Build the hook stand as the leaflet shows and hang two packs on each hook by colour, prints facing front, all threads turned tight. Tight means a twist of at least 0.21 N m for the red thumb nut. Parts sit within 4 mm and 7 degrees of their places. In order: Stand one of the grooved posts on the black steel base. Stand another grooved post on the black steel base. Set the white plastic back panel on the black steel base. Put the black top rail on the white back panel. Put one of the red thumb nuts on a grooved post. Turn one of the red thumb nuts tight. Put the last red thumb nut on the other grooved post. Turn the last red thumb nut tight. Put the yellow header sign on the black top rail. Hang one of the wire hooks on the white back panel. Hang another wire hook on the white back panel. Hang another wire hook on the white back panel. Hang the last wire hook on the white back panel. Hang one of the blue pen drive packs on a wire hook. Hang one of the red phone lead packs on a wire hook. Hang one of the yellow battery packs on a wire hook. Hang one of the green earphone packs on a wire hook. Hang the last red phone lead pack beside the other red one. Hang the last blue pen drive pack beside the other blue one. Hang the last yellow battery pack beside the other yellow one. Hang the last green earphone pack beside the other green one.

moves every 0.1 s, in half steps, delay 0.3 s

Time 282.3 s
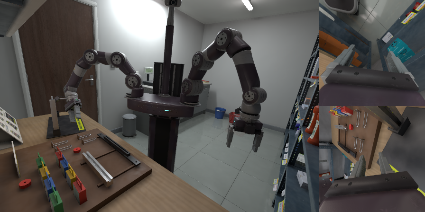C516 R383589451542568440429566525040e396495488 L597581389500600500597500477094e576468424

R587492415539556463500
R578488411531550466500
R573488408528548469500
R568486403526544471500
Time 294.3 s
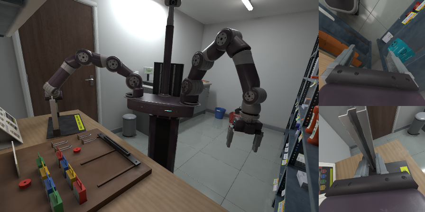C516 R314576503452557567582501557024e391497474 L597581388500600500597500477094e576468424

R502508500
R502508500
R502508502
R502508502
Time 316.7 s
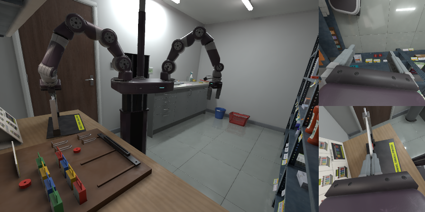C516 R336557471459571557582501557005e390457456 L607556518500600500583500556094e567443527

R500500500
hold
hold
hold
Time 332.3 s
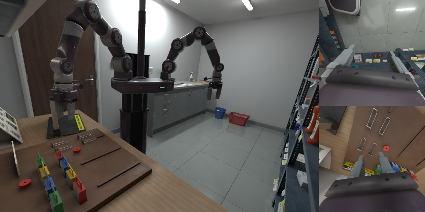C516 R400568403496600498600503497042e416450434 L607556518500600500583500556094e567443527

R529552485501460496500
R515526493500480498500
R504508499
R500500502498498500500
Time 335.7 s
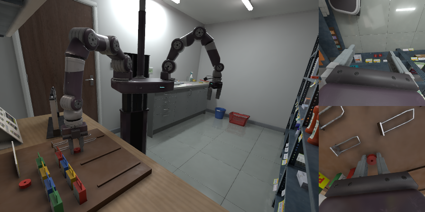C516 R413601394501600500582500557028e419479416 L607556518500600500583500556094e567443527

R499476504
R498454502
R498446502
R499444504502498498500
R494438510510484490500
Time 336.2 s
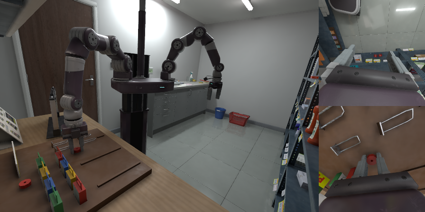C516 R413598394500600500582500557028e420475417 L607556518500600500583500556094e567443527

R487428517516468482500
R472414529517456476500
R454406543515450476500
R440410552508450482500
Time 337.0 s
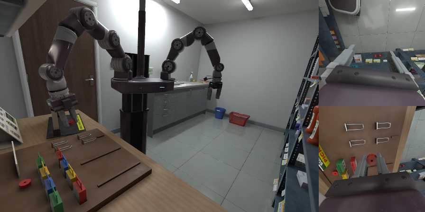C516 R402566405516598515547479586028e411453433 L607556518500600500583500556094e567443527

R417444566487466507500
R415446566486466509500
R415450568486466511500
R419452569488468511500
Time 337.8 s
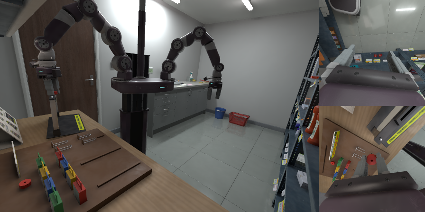C516 R367542432503600502497499600028e405437461 L607556518500600500583500556094e567443527

R497506503
hold
hold
hold
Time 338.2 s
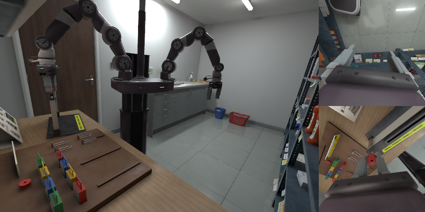C516 R361543438500600500488500599028e403438463 L607555518500600500583500556094e567443527

hold
hold
hold
hold
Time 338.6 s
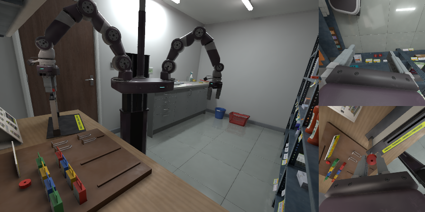C516 R361543438500600500488500599028e403438463 L607556518500600500583500556094e567443527

hold
R500502500
R500506500
R500508500
R500510500
R502510500
R502508500
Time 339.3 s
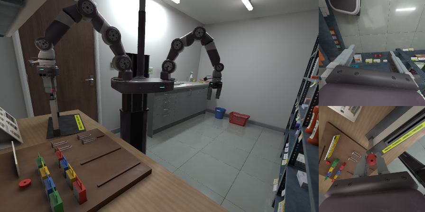C516 R361544437500600500488500599028e402438463 L607556518500600500583500556094e567443527

R500508500
R500508500
R500508502
R500508502
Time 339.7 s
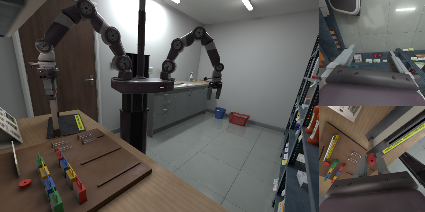C516 R361546437500600500488500599028e401439462 L607556518500600500583500556094e567443527

R500508502
R500510500
R500510500
R500508500
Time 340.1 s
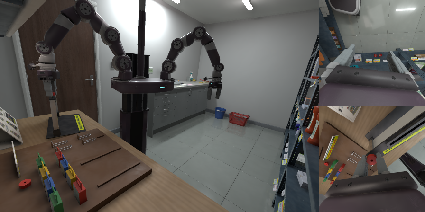C516 R361548437500600500488500599028e400440461 L607556518500600500583500556094e567443527

R502504502500500500500
R502498502
hold
hold
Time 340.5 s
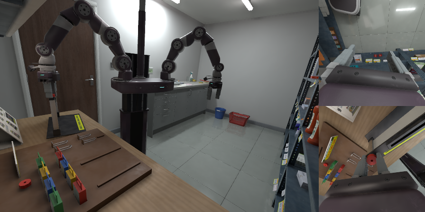C516 R361550437500600500488500599028e399441461 L607556518500600500583500556094e567443527

hold
hold
hold
R500500500500524500500
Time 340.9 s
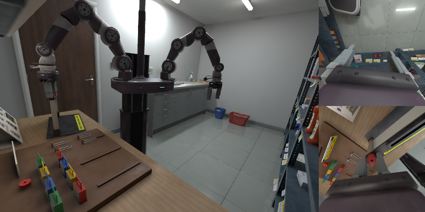C516 R361550437500600500488500599028e399441461 L607556518500600500583500556094e567443527

R500500500500566500500
R500500502500592500500
R500502502500600500500
R502502500500604500500
R502500500500604500500
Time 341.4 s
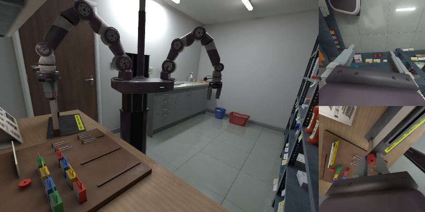C516 R361550437500600500521500598028e399441461 L607556518500600500583500556094e567443527

R500500500500600500500
R500500500500602500500
R500500500500604500500
R500500500500602500500
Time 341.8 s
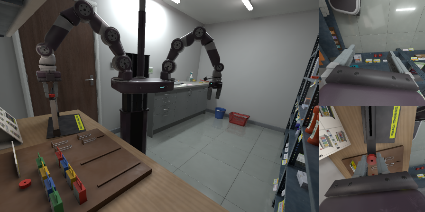C516 R361550437500600500579500562028e399441461 L607556518500600500583500556094e567443527

R500500500500602500500
R500500502500602500500
R500500502500602500500
R500500500500602498500
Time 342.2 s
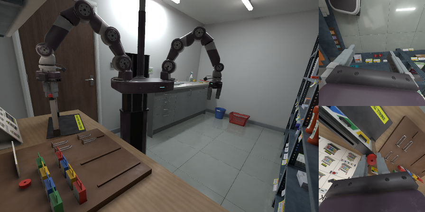C516 R361550437500600500598500478028e399441461 L607556518500600500583500556094e567443527

R500500500500602498500
R502500500500604500500
R502500500500602500500
R500500500500602500500
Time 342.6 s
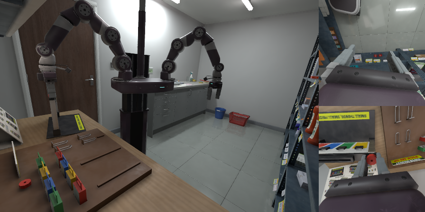C516 R361550437500600500562500421028e399441461 L607556518500600500583500556094e567443527

R500500500500604500500
R500500502500602500500
R500502502500602500500
R500500500500602500500
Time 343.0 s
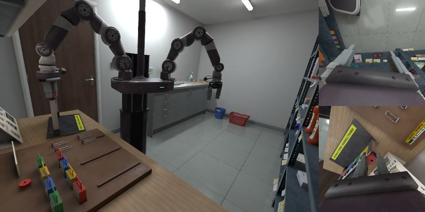C516 R361550437500600500487500401028e399441461 L607556518500600500583500556094e567443527

R500500500500604500500
R500500500500602500500
R502500502500602500500
R502500502500604500500
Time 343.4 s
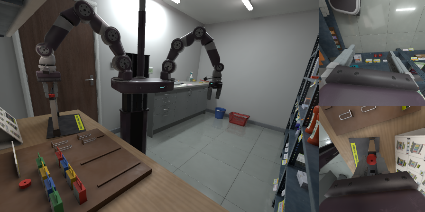C516 R361550437500600500421500439028e399442461 L607556518500600500583500556094e567443527

R500500502500602500500
R500500500500602500500
R502500500500580500500
R502500502500538500500
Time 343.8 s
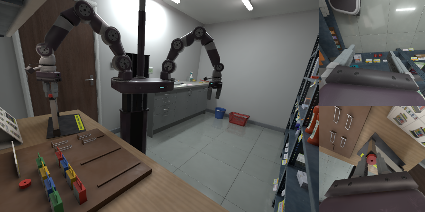C516 R361550437500600500401500514028e399441461 L607556518500600500583500556094e567443527

hold
R500500500
hold
R500500500500500498510
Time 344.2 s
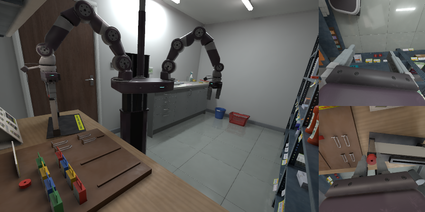C516 R361550437500600500423500564028e400441461 L607556518500600500583500556094e567443527

R500500502500500498508
hold
hold
R500498500500474500500
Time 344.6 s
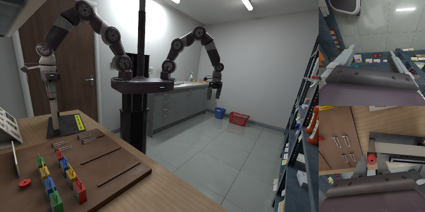C516 R361550437500600500423500564038e399442461 L607556518500600500583500556094e567443527

R500498500500428500500
R502498500500396500500
R502498500500386500500
R500500502500386500500
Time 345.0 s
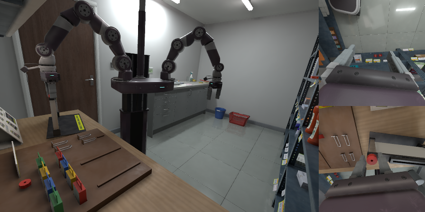C516 R361550437501600500418501558036e399442461 L607556518500600500583500556094e567443527

R500500502498388500500
R500498500498386500500
R500498500500384500500
R500498500500386500500
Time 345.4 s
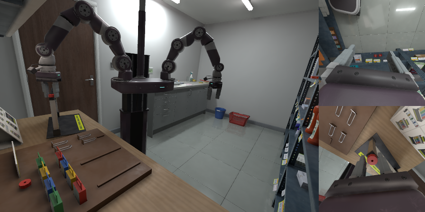C516 R361550437500600501402501478036e399442461 L607556518500600500583500556094e567443527

R500498502500386500500
R500498502500386500500
R500500500500386498500
R500500500500386498500
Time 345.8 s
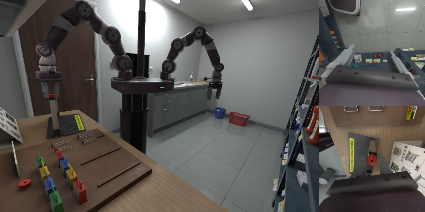C516 R361550437500600500464500407036e400442461 L607556518500600500583500556094e567443527

R500498502500386500500
R500498502500386500500
R500498500500386500500
R500500500500388500500
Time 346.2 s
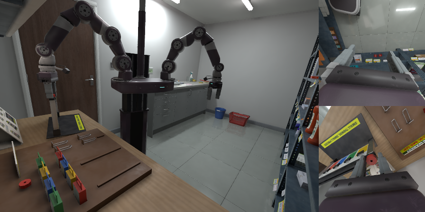C516 R361550437501600500539500408036e399442461 L607556518500600500583500556094e567443527

R500500502500386500500
R500500502500386500500
R500498502500388500500
R500498500500386500500
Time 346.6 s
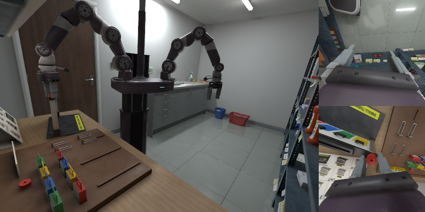C516 R361550437501600500598499482036e399442461 L607556518500600500583500556094e567443527

R500498500498386500500
R502500502498386500500
R502498502500386500500
R500498500500388500500
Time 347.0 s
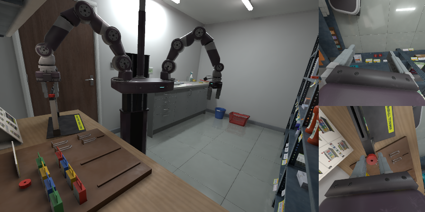C516 R361550437500600501583499556036e400442461 L607556518500600500583500556094e567443527

R500498500500386500500
R500500502500412500464
R500500502500460500500
hold
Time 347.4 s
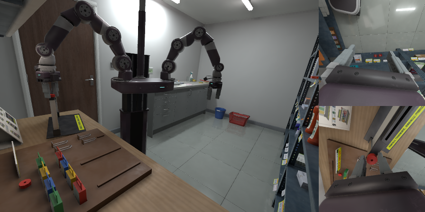C516 R361550437500600500500500600036e400442461 L607556518500600500583500556094e567443527

hold
R500498500500526500500
R500498500500570500500
R500498500500598500500
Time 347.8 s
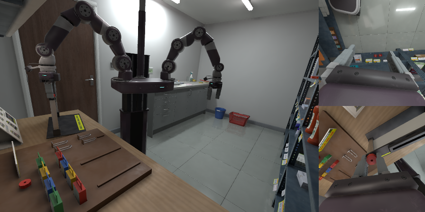C516 R361550437500600500471500596028e400442461 L607556518500600500583500556094e567443527

R500498502500608500500
R500498502500608500500
R500498500500608500500
R500498500500610500500
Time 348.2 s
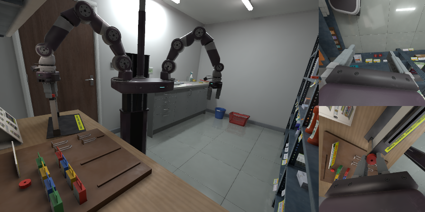C516 R361550437500600500525500597028e400442461 L607556518500600500583500556094e567443527

R500498502500608500500
R500498502500608500500
R500498502502608500500
R502498502502608500500
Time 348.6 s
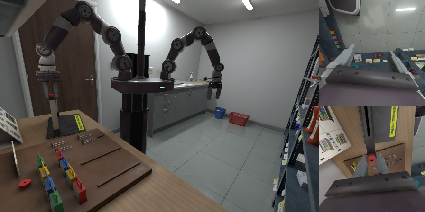C516 R361550437500600500589500546028e400442461 L607556518500600500583500556094e567443527

R502498502500606500500
R502498502500608500500
R500500500500610500500
R500500500500608500500
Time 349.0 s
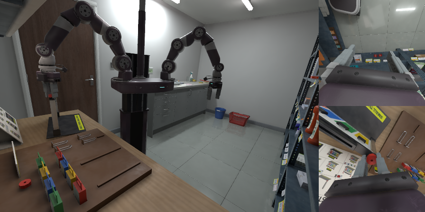C516 R361550437500600500597500476028e400442461 L607556518500600500583500556094e567443527

R500498502500608500500
R502498502500608500500
R502498500500606500500
R500500500500606500500
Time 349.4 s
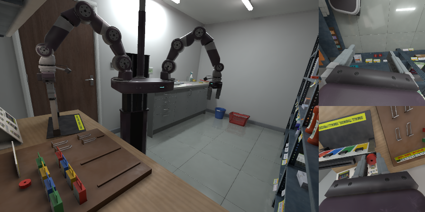C516 R361550437500600500547500412028e400442461 L607556518500600500583500556094e567443527

R500500500500608500500
R500500502500610500500
R500498502500608500500
R500498500500606500500
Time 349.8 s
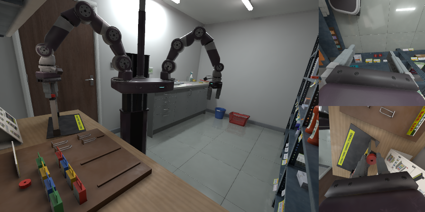C516 R361550437500600500467500405028e400442461 L607556518500600500583500556094e567443527

R502498500500608500500
R502500502500608500500
R502500502500608500500
R500500500500608500500e495496495 Le498500500
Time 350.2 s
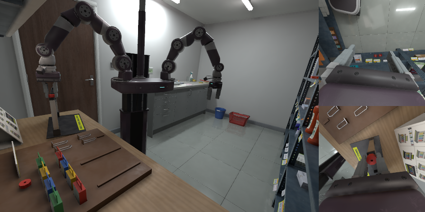C516 R361550437500600500405500470028e400442461 L607556518500600500583500556094e567443527

R500498500502608500500
R500498500502582498500
R502498500500538500500
hold
